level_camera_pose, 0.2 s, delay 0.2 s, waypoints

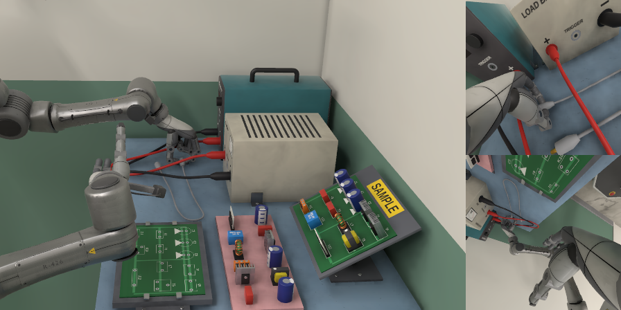R -215 498 1142, -4 -47 88, -31 84 44, 104, tips 9 -10 133, 25 112 135, 7 113 135, -11 113 131. L -114 719 1559, 1 100 -4, -95 0 -30, 4, tips 18 -37 122, 19 -65 124, 7 -49 68, -11 -47 60. Base. Camera 723, 2 40 91, 100 -4 0
R446625536496453588469584544104t500500500i500500500m500500500r500500500 L472680640501600496405500470004t500500500i500500500m500500500r500500500 B500500500

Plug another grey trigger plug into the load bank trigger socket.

R446625535 L471680640501600496405500470006t500502500i500498500
